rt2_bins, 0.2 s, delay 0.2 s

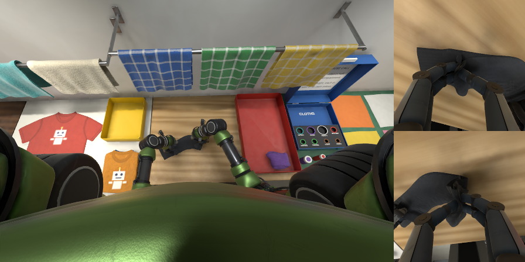R 370 -17 74, 0 1 -100, -7 -100 -1, 2, tips 0 -9 143, 12 10 144, -12 10 145. L 340 155 24, 2 -5 -100, 50 -87 5, 1, tips 0 6 142, 12 -13 145, -12 -11 145. Base. Head 0 69. Camera 87 0 956, 36 0 -93, 0 -100 0

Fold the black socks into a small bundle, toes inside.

0 129 136 127 132 128 132 255 128 128 128 128 128 128 128 128 128 128 128 128 128 128 128 254 128 128 128 128 128 128 128 128 128 128 128 128 128 128
